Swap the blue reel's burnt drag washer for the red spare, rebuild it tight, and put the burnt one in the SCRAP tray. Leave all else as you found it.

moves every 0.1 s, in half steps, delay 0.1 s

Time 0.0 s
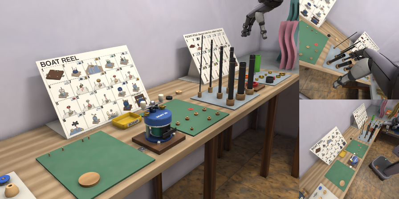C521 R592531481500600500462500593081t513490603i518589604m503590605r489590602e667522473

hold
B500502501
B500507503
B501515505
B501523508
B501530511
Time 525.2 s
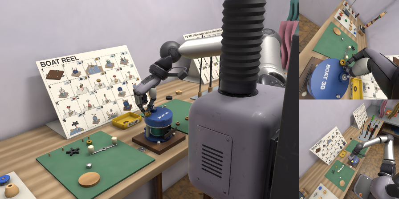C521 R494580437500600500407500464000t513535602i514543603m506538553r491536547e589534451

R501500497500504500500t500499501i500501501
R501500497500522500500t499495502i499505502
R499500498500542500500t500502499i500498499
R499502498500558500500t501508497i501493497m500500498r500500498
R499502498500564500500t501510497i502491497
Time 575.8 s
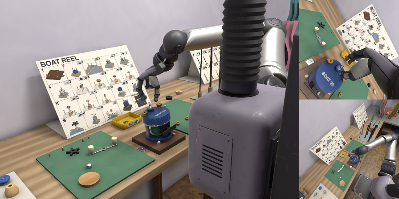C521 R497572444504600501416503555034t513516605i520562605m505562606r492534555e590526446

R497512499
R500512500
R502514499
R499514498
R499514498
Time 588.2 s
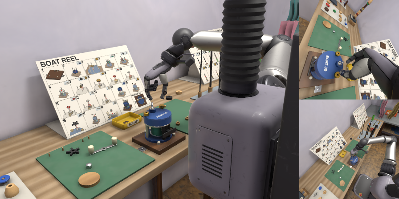C521 R503572447500600500401500483014t513520604i513557605m505537562r492534555e598539447

R505502502500450500500t500504499i500496499m500500499r500500499
R506502504500452500500t499496501i499505501m500500501r500500501
R506502504500452500500
R506502504500452500500i500504501e477500512
R506502504500452500500
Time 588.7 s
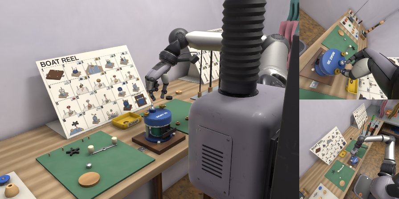C521 R505572448500600500414500448011t513523604i513556605m505536562r492534555e595538449

R506502504500452500500
R506500504500452500500
R505502502500452500500
R505502502500452500500
R505502502500454500500
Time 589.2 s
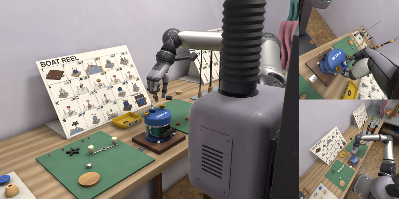C521 R506573449500600500439500421013t512521604i513557605m505537562r492534555e589537452

R503500501500468500500
hold
hold
hold
hold
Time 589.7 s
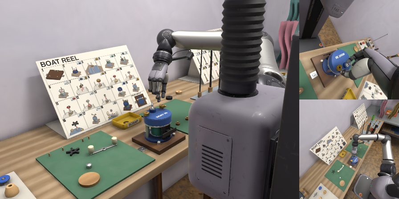C521 R507573449500600500457500410013t512521604i513557605m505537562r492534555e585536453

R502502499502500499500
R502506499
R502512499
R500518500
R500522500
R499524498
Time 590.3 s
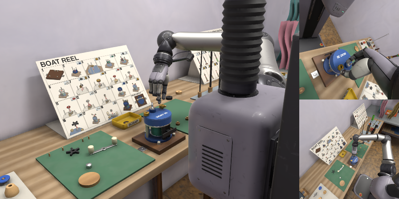C521 R507575449500600500457500410013t512521604i513557605m505537562r492534555e585536453

R499522498
R499522498
hold
hold
hold
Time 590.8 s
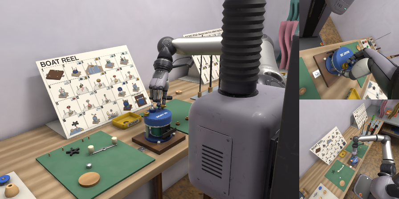C521 R507580449500600500457500410013t512521604i513557605m505537562r492534555e585538453

R499500498
hold
Rt500504500i499497500
Rt500505500i500491500
R498498496i500496500
Rt500504500i500495500
Rt500501500i500501500
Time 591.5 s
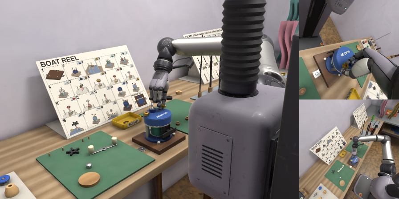C521 R507580449500600500457500410007t512525604i513553606m505536562r492534555e585538453

Rt501503499i501495499
Rt501507498i502491497m500500498r500500498
R499500498t501510497i502487496m500500497
Rt501510497r500500497
Rt501510497m500500497
Rm500500497r500500498
Rr500500498
R499498498499506498500t501510497m500500497r500500498
R500498500499542498500
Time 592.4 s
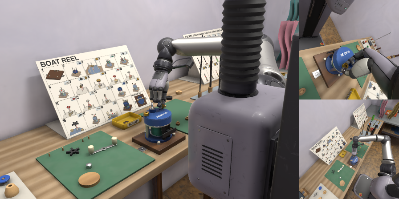C521 R507580449500600500457500410005t513526604i513551605m505537557r492534551e585538453

R500500500500582500500m500500498r500500498
R500498500501610502500m500500498r500500498
R500498500501620502500
R500498500500622500500
R499498498500624500500m500501498r500501499
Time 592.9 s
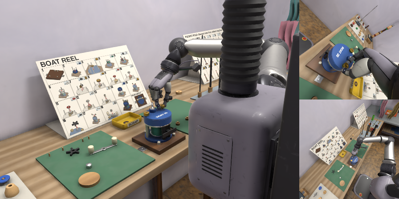C521 R507581449501600500415501447005t512526604i513552605m506537554r492534549e597542449

R499498498501624502500e532528484
R499498498501624502500
R500498500501624502500
R500498500503626501500t503509497r500501499
R500498500503626501500e443428515
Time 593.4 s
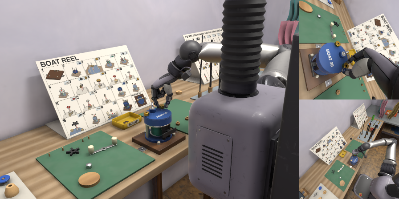C521 R507581449501600499407502536006t512527604i513552605m506538552r492535548e603545446

R499498498503626501500
R499498498503624501500
R499498498504618500500
R499498498504582498500
R499498498502544499500
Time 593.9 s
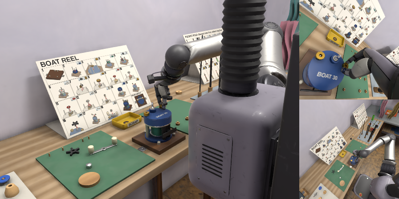C521 R508581450500600499473501596006t513526604i513551605m506538552r492536547e587527448

hold
hold
hold
hold
hold
hold
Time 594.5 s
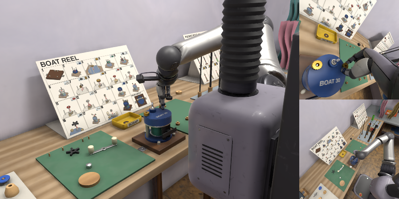C521 R508580450500600500492500600006t513526604i513551605m506538552r492536547e581523448

R498498496
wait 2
Rt501505499i501495499
Rt501500500i500499500
Rt500498500i500501500
R499498498t500497500i500502500
Rt500496500i500503500
Rt500498500
Ri500503500m500500501r500500501
Rm500499505r500499504
Rm500499507
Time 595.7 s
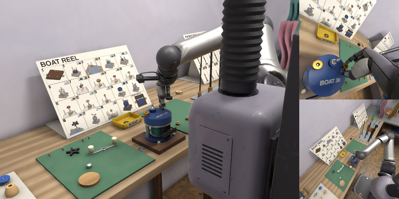C521 R508580449500600500492500600013t513522604i513556606m506538553r492536547e581522448

Ri500501500m500499507r500499505
R499498498500476500500t500499501m500498504r500499505e524522503
R497498499500434500500m500499503
R500500500500398500500m500500502
R500500500500380500500r500500501
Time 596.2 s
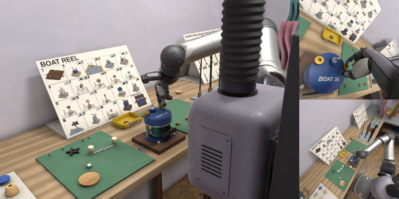C521 R507580449501600499470501595013t513521605i513557606m506535561r492534554e585526448

R499498498501374502500
R496498497501372502500r500500501
R496498500501370502500
R496498500501370502500
R496498500501370502500m500501501
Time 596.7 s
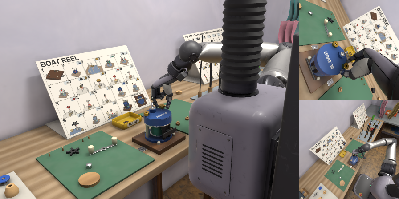C521 R507580449502600499405502531013t513521605i513557606m506536562r492534556e603544446

R497498499501372502500
R497498499499372503500e454476523
R497498499499370503500
R496498497499370503500
R498498496499370503500
